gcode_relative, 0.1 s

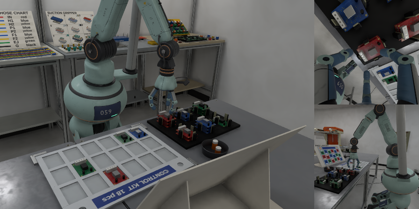R 317 139 71, 0 0 -100, 54 -84 0, 73, tips 0 -45 146, 38 22 146, -39 22 146. Base. Camera 1119 -484 528, -74 54 -40, 57 82 5

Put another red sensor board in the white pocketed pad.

G91 G1 X-0.5 Y0.2 Z-2.0 A0.0 B0.0 C0.2 S73.0
